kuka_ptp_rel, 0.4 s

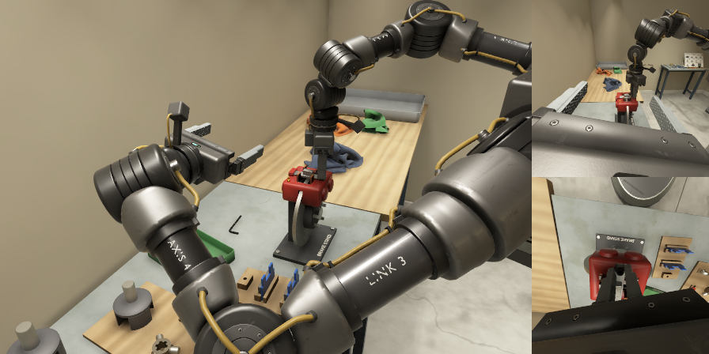R joints 108 -13 -112 71 -71 25 -47, 530 64 243, -1 0 -100, -67 74 1, 17. L joints 31 62 2 98 -64 44 -133, 511 361 424, 31 -95 -7, -93 -29 -20, 110. Torso joints 794. Base. Camera -22 751 687, 66 -59 -46, -68 -74 -3

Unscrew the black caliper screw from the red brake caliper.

R: PTP_REL {A1 -0.21, A2 -0.07, A3 0.37, A4 -0.12, A5 -0.46, A6 -0.54, A7 44.00}
